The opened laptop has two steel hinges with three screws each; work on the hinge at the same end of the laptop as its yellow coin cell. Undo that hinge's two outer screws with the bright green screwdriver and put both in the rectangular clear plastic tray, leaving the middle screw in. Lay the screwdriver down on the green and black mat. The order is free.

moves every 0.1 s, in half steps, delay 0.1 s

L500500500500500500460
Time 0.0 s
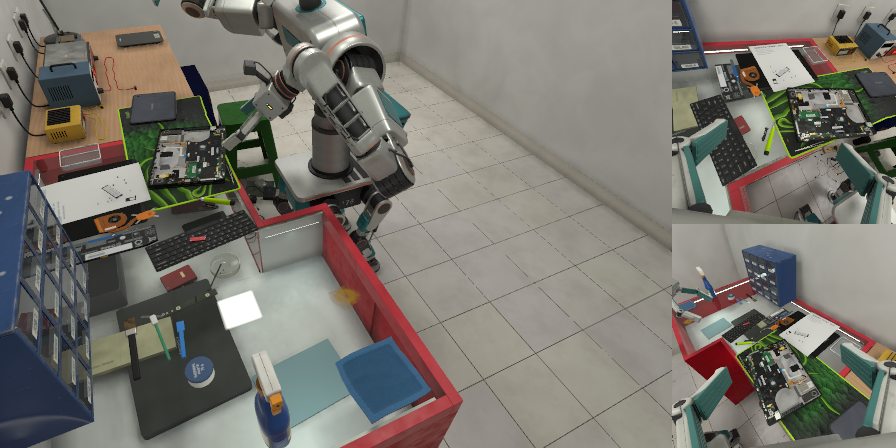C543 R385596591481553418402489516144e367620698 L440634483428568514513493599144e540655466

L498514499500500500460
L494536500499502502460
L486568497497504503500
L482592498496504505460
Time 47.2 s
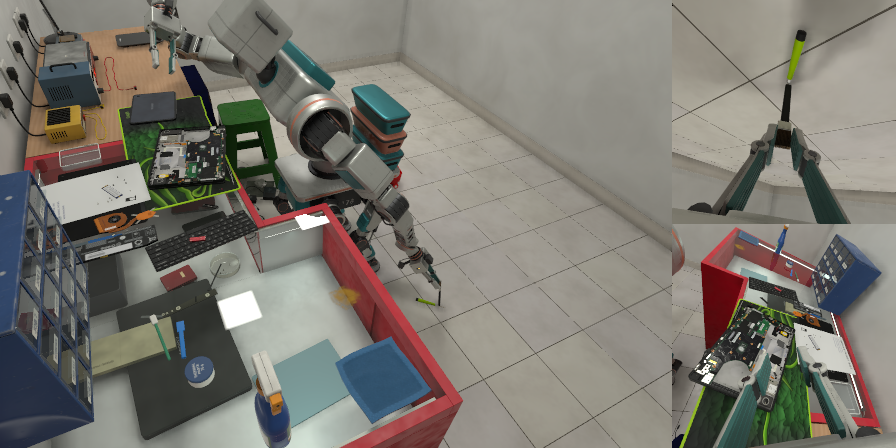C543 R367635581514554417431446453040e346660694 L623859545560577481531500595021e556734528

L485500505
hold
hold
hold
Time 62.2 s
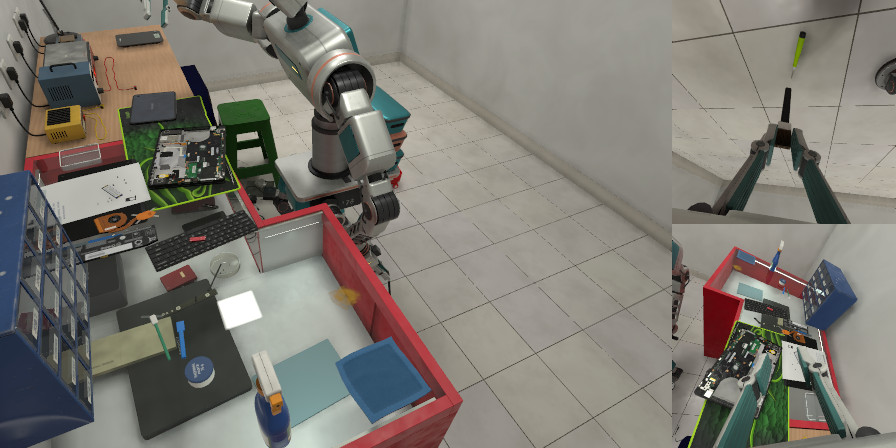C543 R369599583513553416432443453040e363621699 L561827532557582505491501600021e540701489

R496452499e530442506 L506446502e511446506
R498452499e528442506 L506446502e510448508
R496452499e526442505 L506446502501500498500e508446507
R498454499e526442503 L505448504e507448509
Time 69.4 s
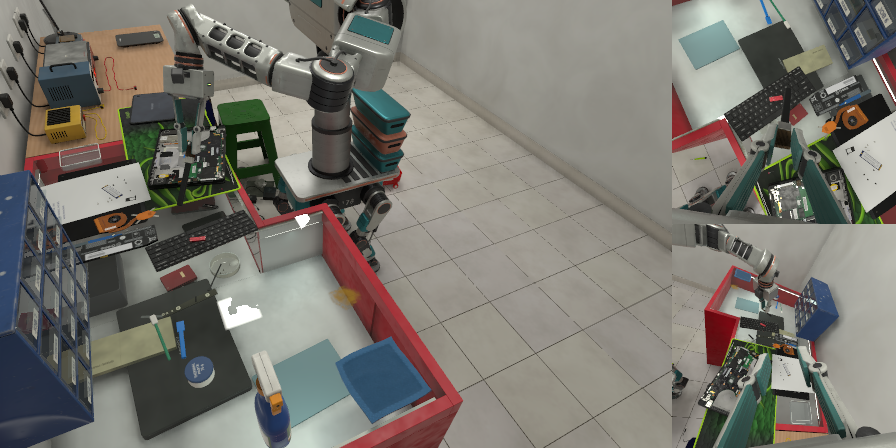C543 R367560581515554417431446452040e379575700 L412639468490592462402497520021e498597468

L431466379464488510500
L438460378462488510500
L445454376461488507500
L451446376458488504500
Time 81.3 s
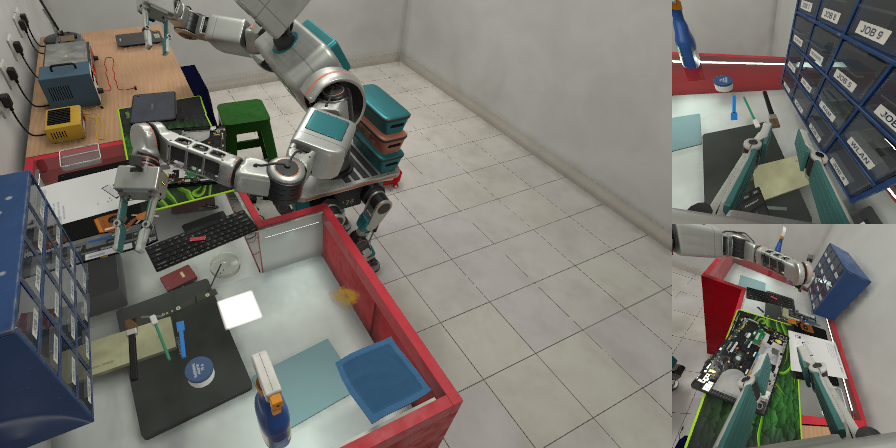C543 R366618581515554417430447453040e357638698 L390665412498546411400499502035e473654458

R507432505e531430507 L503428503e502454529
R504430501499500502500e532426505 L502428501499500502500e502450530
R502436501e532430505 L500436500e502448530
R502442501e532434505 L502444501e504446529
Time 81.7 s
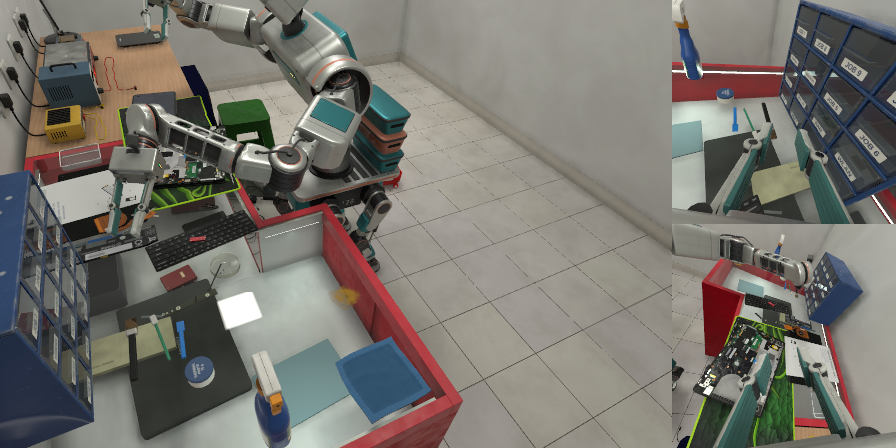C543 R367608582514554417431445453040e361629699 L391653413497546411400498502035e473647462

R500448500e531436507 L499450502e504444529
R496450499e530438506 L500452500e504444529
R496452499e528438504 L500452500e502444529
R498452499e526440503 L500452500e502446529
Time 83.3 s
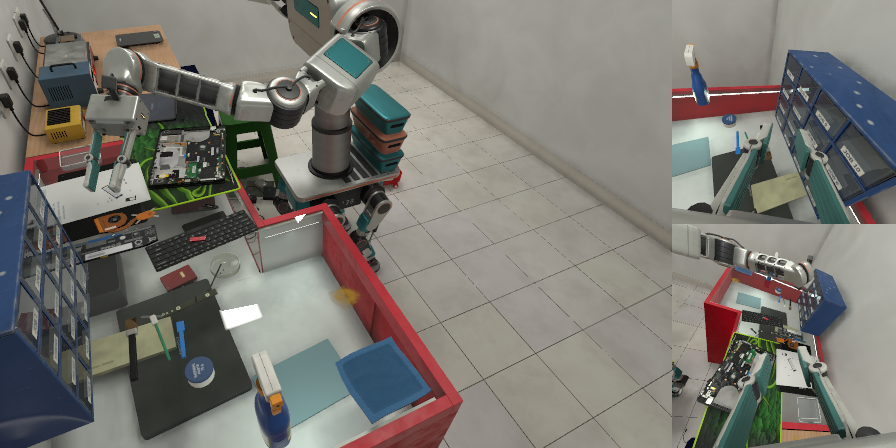C543 R366577581515554417430447453040e376591701 L390624412499547412400500502035e472615480

hold
hold
hold
L501504504507504505519
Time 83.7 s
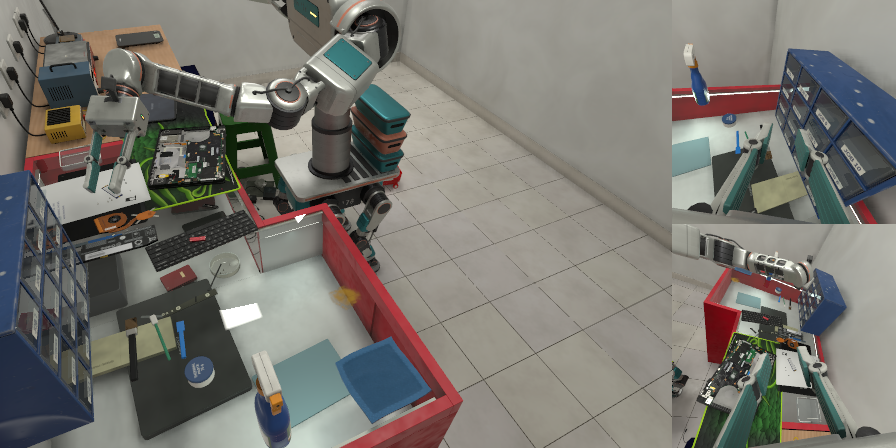C543 R365577581515554417430447453040e376591701 L390624412498547412400500502035e472616481

L502510511516510508500
L507516522525516513500
R503498499 L509516529530522517500
L512514538533524520500
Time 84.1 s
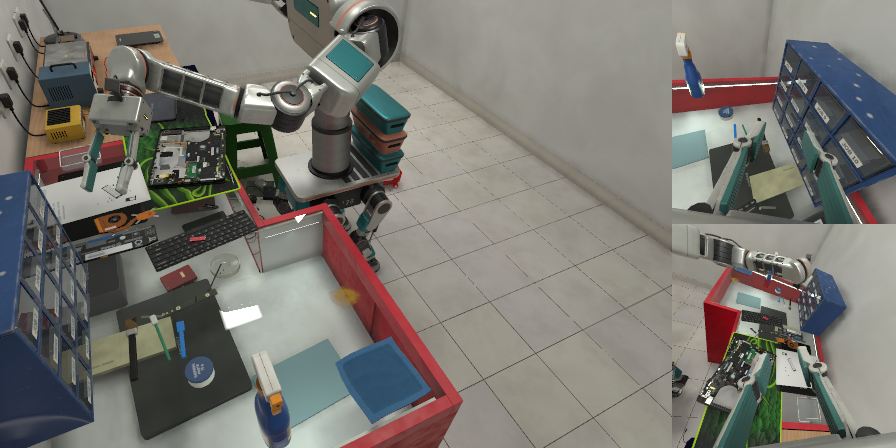C543 R365577581515554417430447453040e376591701 L390626414493553415400496506054e475617478

L513508545533526520500
L519500558533528520500
L523490566534530519500
L531484579532532518500
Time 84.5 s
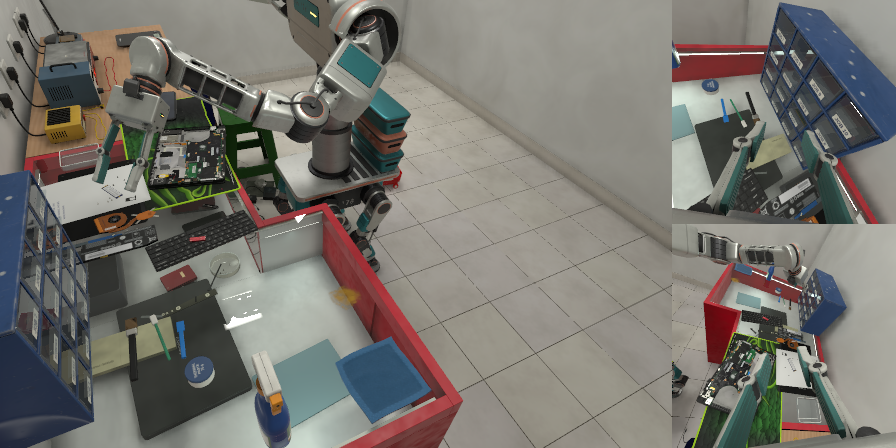C543 R366577581515554417430447453040e376591700 L393628422474565429404482519054e486621473

L536478588532534516500
L542486602531536513500
L542500613531534509500
L537530620531532503500
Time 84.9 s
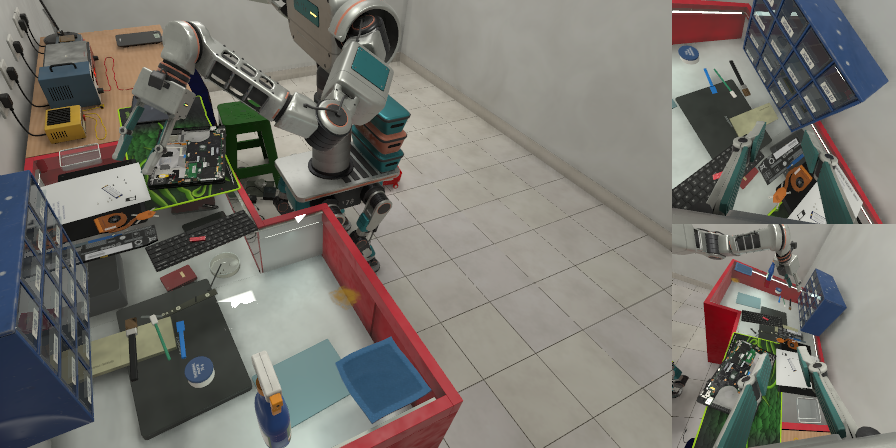C543 R366577581515554417430447453040e376591700 L399625436454573449411468533054e499623468

L529556619533528497500
L526576616532524493500
L527582614531520490500
L531582613532518488500
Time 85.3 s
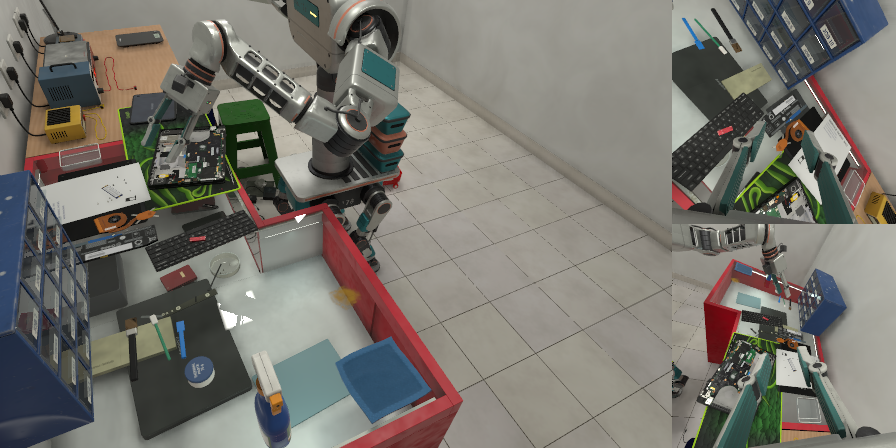C543 R366577581515554417430447453040e376591700 L405632456447580471418461541054e510625466

L538580614533518486500
L544578614533518484500
L550574614533516484500
L555568613533514484500
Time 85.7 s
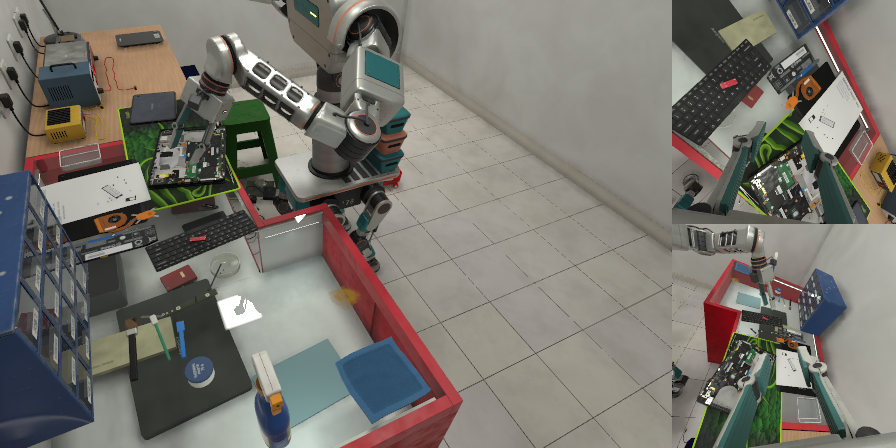C543 R366577581515554417430447453040e376591700 L412647478452587494420459543054e518629466

L561564614534512483500
L566558611534512483500
L571556611535512481500
L575550610535510479500
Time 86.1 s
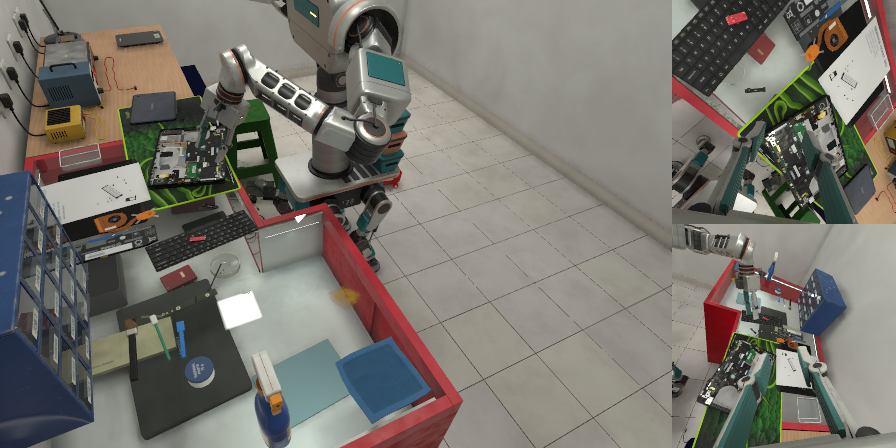C543 R366577581515554417430447453040e376591700 L421657495459590511419458541054e522630466

L579544611535510479500e535510504
L584536609536508477500e535508504
L587532608534508476500
L590532605532506476500
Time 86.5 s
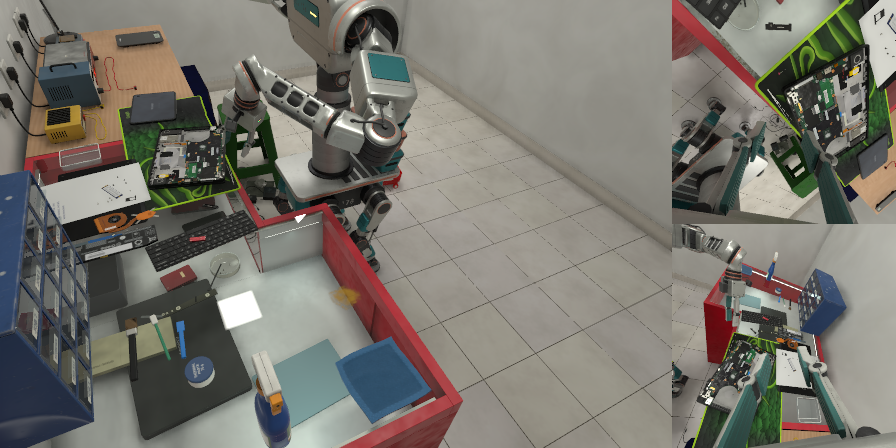C543 R366577581515554417430447453040e376591700 L434664513471590531416460537054e529631466

L592540597530508475500
L592558582523510477500
L586580561514512478500
R500500500 L576602536504516482500
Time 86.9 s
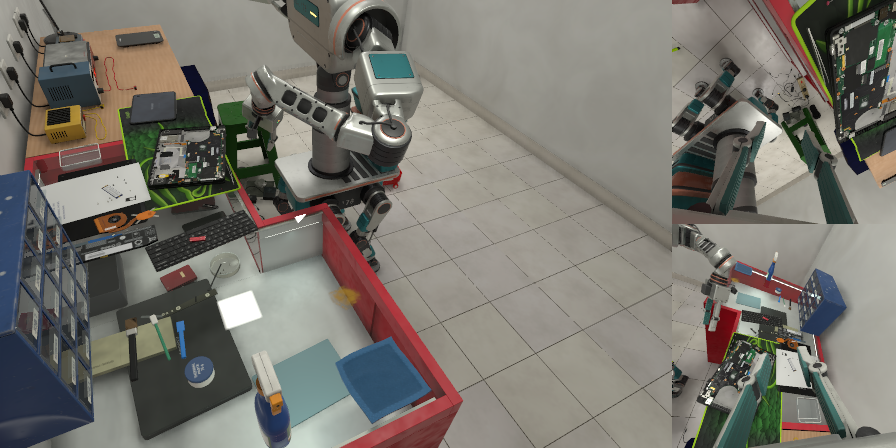C543 R366577581515554417430447453040e376591700 L452673532487586549412467535054e537632467

L569616516497518486500
L566622505491520490500
L570622502488522491500
L573618503486524493500e529534521
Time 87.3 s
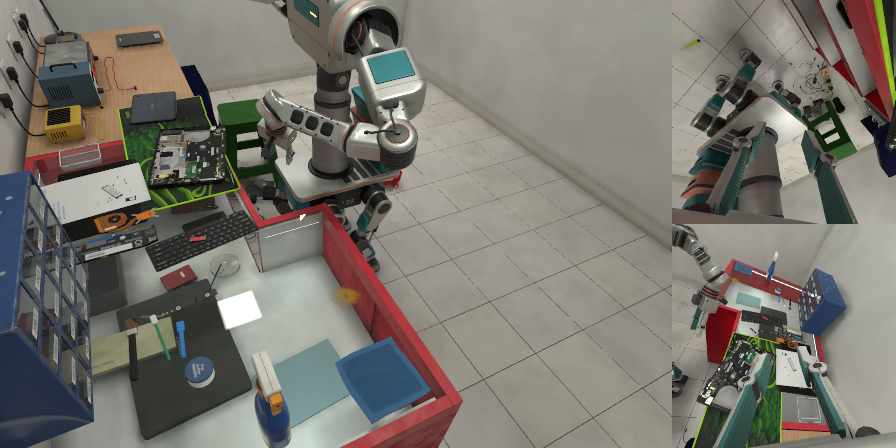C543 R366577581515554417430447453040e376591701 L462690535498587549414474543054e541636469

L579614505488524491500e528534523
L586608508488526491500
L594604511490526492500
L598598512490528492500
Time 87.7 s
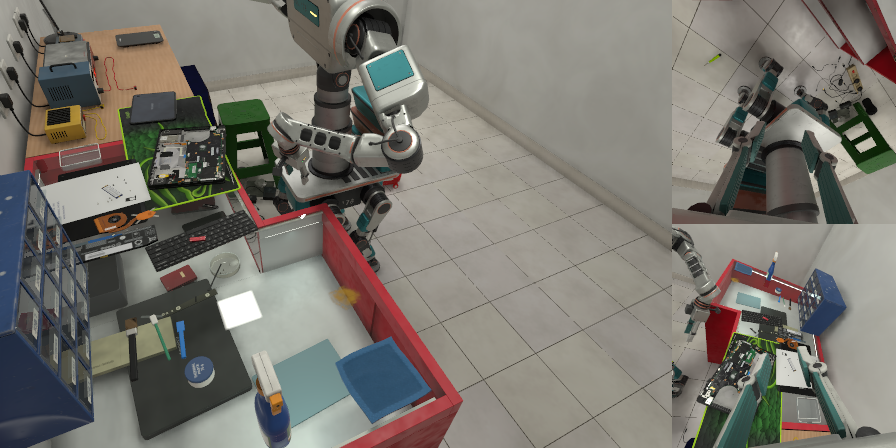C543 R366577581515554417430447453040e377591701 L476710536508590542420481557054e546641473

L603592516492528493500
L606586519494530494500
L611580521495532492500
L615574522496534492500
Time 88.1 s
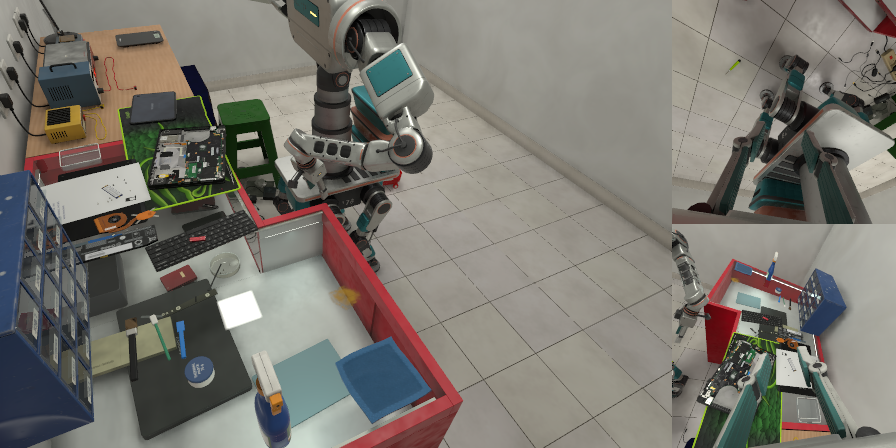C543 R366577581515554417430447453040e377591701 L493726538519591536430487570054e552644476

L617570523496534492500
L617570523498532495500
L612576519497530497500e540518529
L593592508496524501500
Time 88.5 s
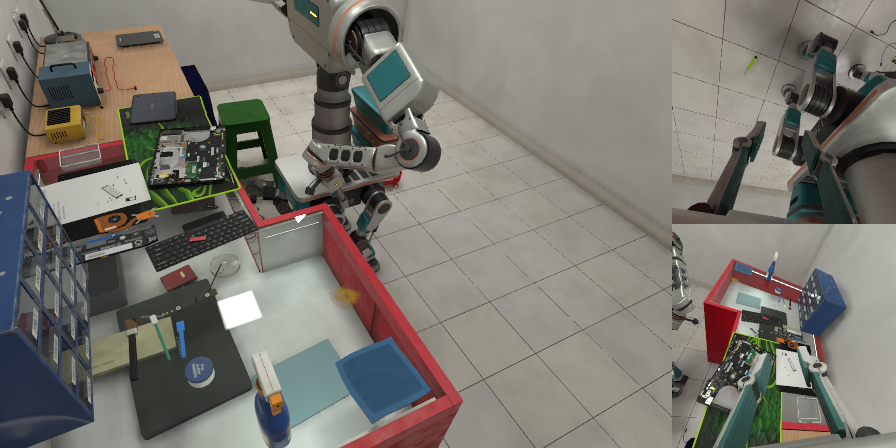C543 R366577581515554417430447453040e376591701 L515740542530591529446491584054e560647480

L572608496492518504500
L552622480489514507500
L541628474488510510500
L539628469487510512500
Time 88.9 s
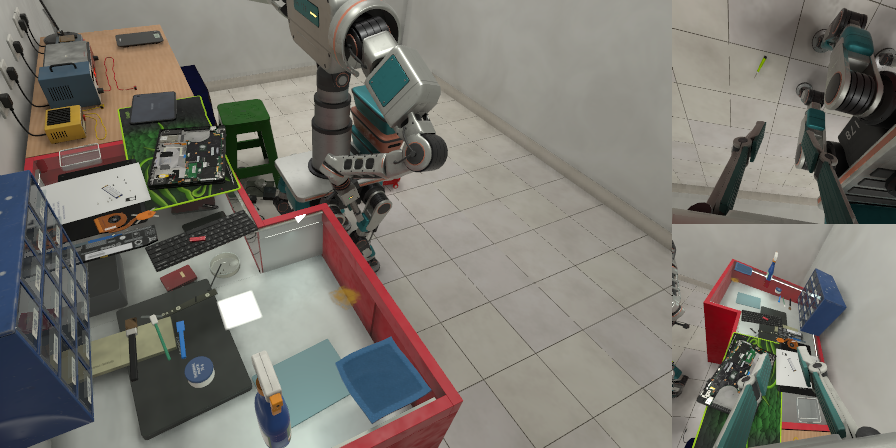C543 R366577581515554417430447453040e376591700 L527756542532592522455494589054e563651485

L545626469489512513500
L554622473489516513500
L565618474490518511500
L578610479490522511500
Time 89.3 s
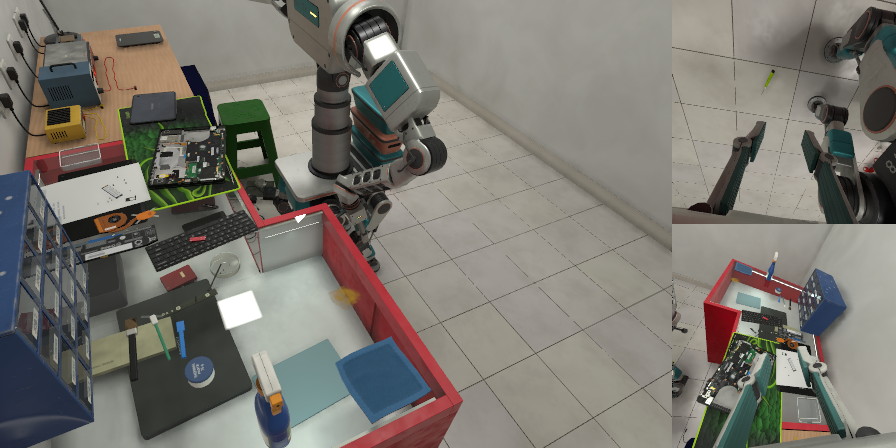C543 R366577581515554417430447453040e376591700 L534778537527595514462497593054e566658492

L585604482492526510500e521530548
L591594488495530509500
L592584493497530508500
L579566494497526508500
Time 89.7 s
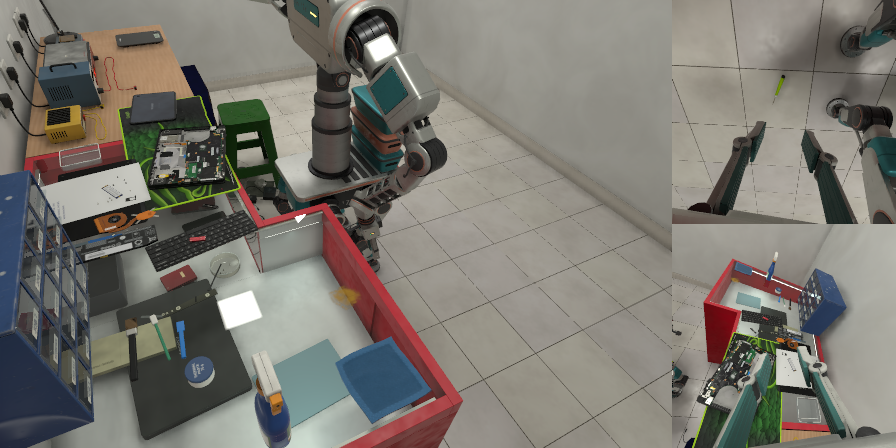C543 R366577581515554417430447453040e376591700 L548797534523597507476499597054e569663500

L563548497498520506500
L534528500
L517512500
hold
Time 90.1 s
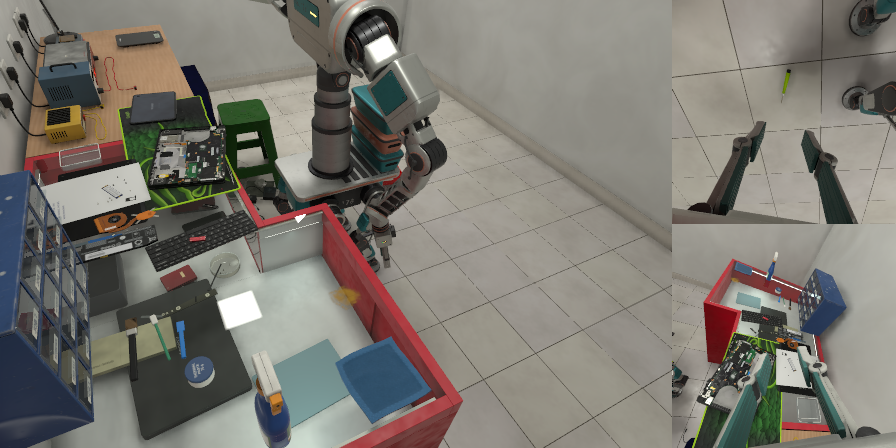C543 R366577581515554417430447453040e376591701 L559807533520598503489499599054e570666505

hold
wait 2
R500506500 L502504501
R498518499503500499500e496514499 L504514501e491514495
R496530499e492528497 L506524502501500498500e485526488
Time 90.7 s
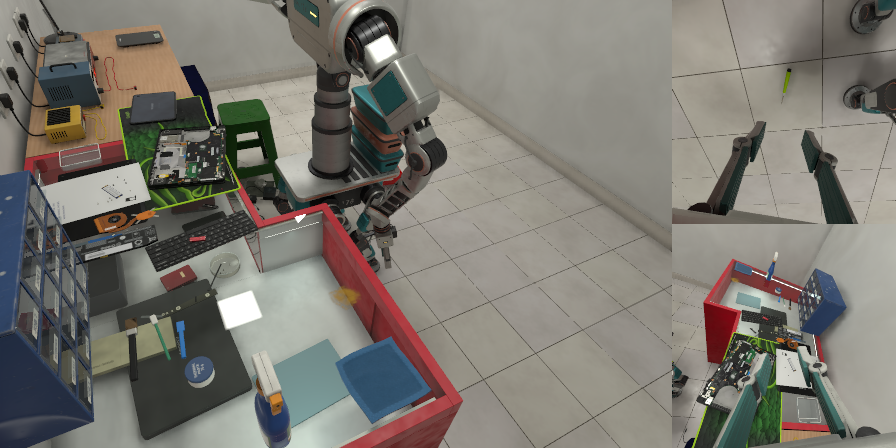C543 R366577581515554417430447453040e376591701 L560807533520598503489500599054e570666505

R494544498e489544496 L506536502e482538485
R494554498501500498500e485556499 L504546501e481546487
R496564499e482564502 L507556505501500498500e479554493
R496570499e482570504 L507562505e479558494
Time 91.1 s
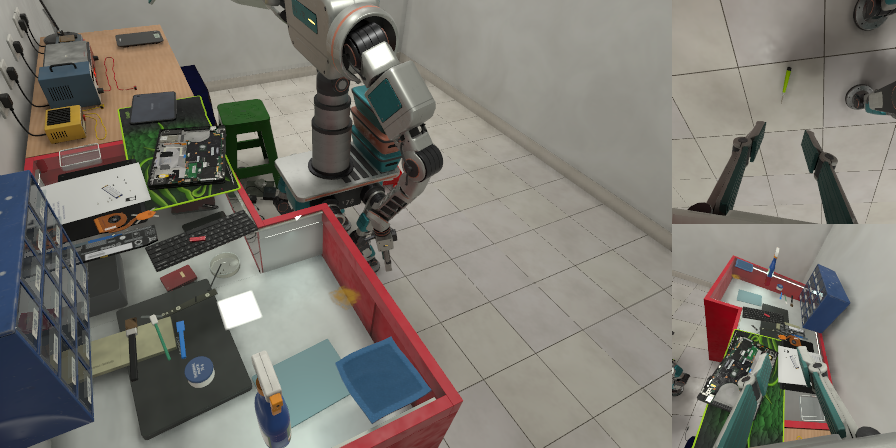C543 R365584580515555418429448452040e375597700 L561813533521598503489499599054e568672504

R497566497501500498500e478568501 L508558503e481556493
R496562499e477568500 L508554503e483554494
R498554499e477564498 L506548502501500498500e488550493
R496558499501500498500e475564497 L507548505e487550495
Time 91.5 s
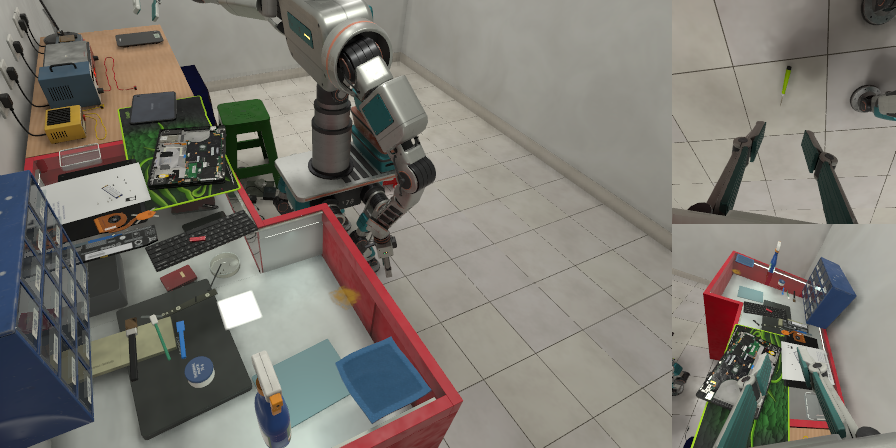C543 R364597580516555418429449452040e370612700 L563824534522597503489499599054e564684502

R498558499e475564497 L505550504e487550495
R498556499e474564497 L505550504e487550495
R498556499e472564496 L504552501e485550495
R498554499e470564495 L504548501500500500500e487550495
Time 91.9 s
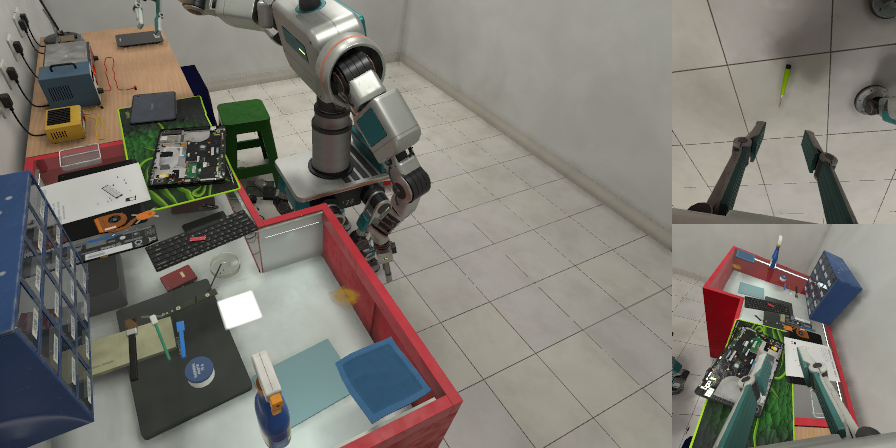C543 R364606580516555418428449452040e367620700 L564831535523597504489499599054e562690502

R498556499e470566495 L504550501e485550495
R500552500501498498500e470564494 L504548501e487550495
R500550500e470562494 L502548501500500500500e487548495
R501550498e469562493 L502550501e486550497
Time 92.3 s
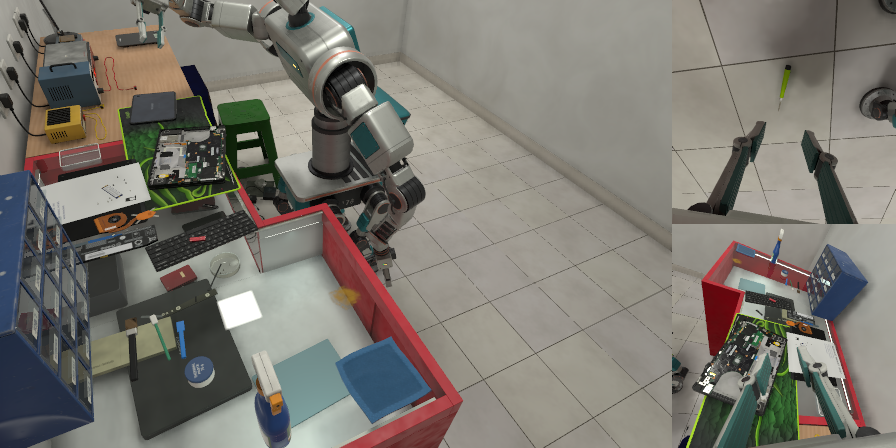C543 R363616580516555418428450452040e362631699 L565840535523597504489499599054e559699501

R500552500e469564493 L500552500e486550497
R500552500500500500500e469566493 L499552497e486552497
R502548501e469564491 L497552497e486550497
R502548501e471562492 L497552497e486552497
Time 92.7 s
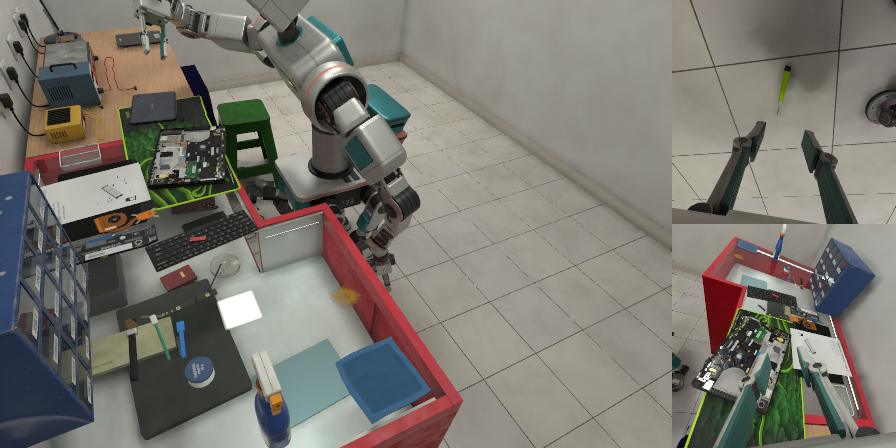C543 R363625580517555418428450451040e357642698 L565849535524597504489499599054e557708500

R504546501e471560492 L494554498e485552499
R504544501499500502500e471560492 L492552497499500502500e486552497
R506542502e472558490 L491554497e486552497
R506540502e474556490 L487554495499500504500e484552496
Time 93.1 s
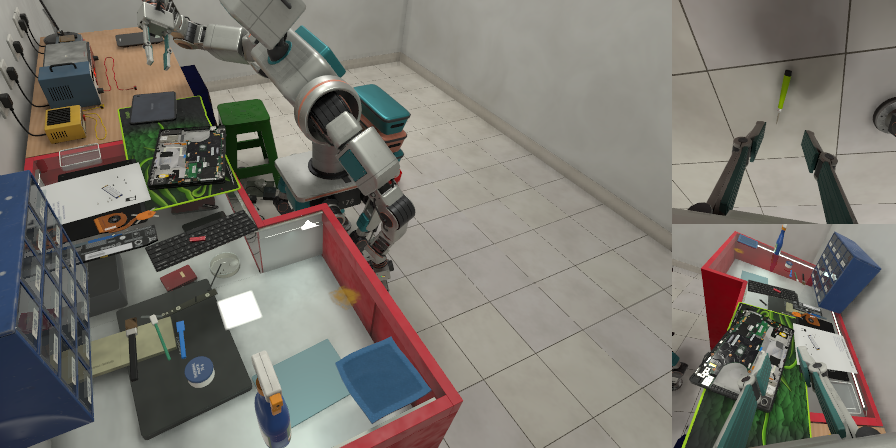C543 R364633580516555418428450452040e352653697 L564858535524597504489499599054e554717500

R506536502497500501500e476552491 L485552495e484550496
R506528502e478544490 L484544492499500504500e488544491
R508518503499498504500e482532491 L484534492499500504500e490534492
R505506504 L486522493499500504500e492522493
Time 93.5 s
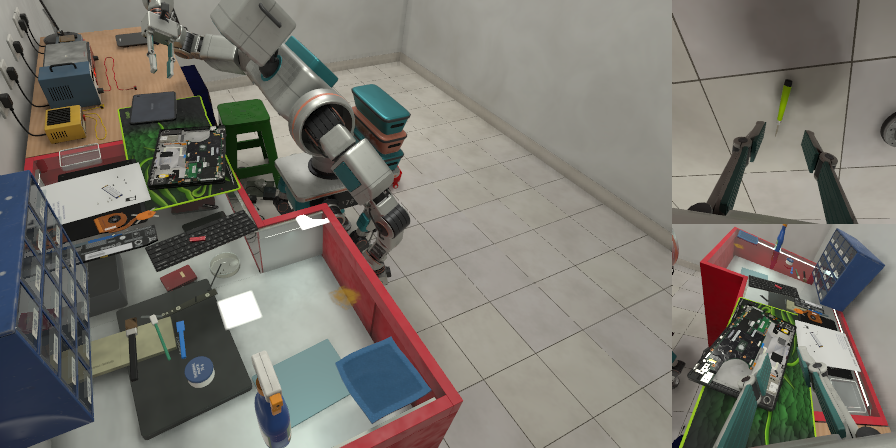C543 R365639580515555418429448453040e348661695 L562867534522597503489499599054e551725499

R506498502 L486512493
hold
hold
hold
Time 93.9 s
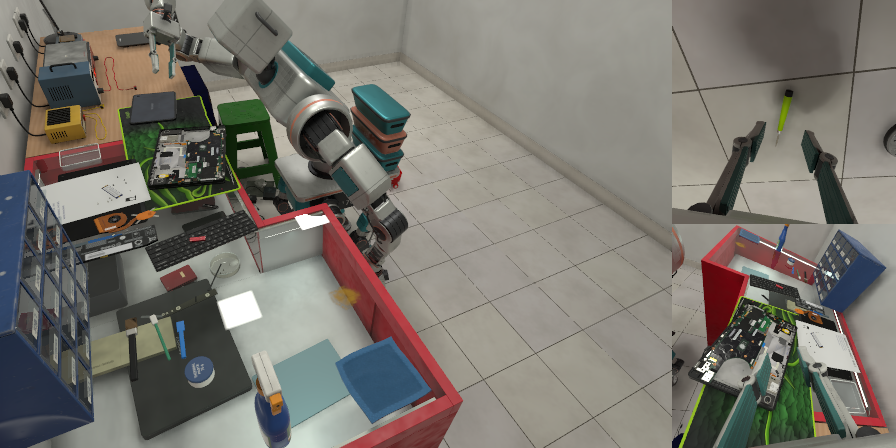C543 R366639581515555418430447452040e346663694 L559870533520598503489500599054e550728498

R498504499498500499500
L503500503500500500478
L503514503499500502500
L503534503499502504500
